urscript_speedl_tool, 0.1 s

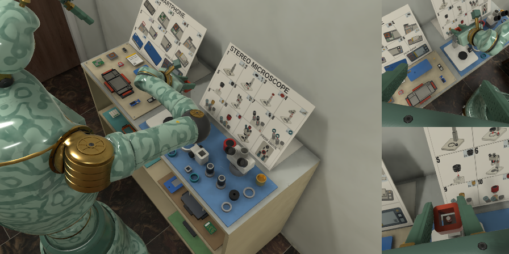R -9 939 925, 64 58 51, 62 0 -78, 36. L -304 642 965, 61 79 4, -13 14 -98, 110. Base. Camera 1139, 0 80 61, 100 0 0

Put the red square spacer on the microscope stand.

speedl(in_tool([-0.013, -0.006, 0.014, 0.00, 0.00, 0.00]), a=5) # right
rq_move(255) # right
speedl(in_tool([0.000, 0.000, 0.000, 0.00, 0.00, 0.00]), a=5) # left
rq_move(0) # left
set_base([0.000, 0.000, 0.00])
